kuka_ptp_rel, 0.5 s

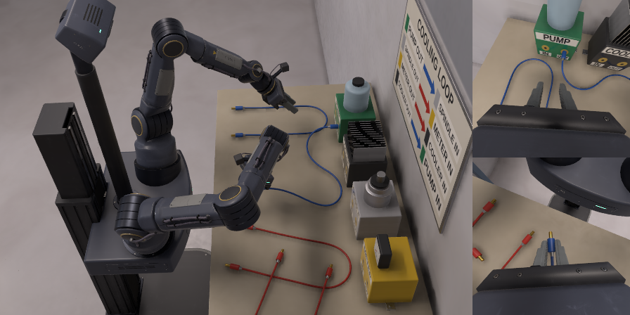R joints 8 60 58 93 -44 98 42, 360 -44 79, -43 -17 -89, -45 89 5, 14. L joints -48 29 -69 113 -129 -14 -52, 534 300 136, 64 9 -76, 13 -99 0, 32. Torso joints 487. Base. Camera 415 -1143 1386, -4 69 -72, 100 0 -6

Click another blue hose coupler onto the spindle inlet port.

R: PTP_REL {A1 -2.21, A2 -1.79, A3 0.88, A4 0.12, A5 -7.44, A6 1.73, A7 -17.27}
R: GRIP(0.4)
L: PTP_REL {A1 0.29, A2 -0.08, A3 0.36, A4 0.08, A5 0.13, A6 0.22, A7 -0.21}
SET_torso({t1 0.9})
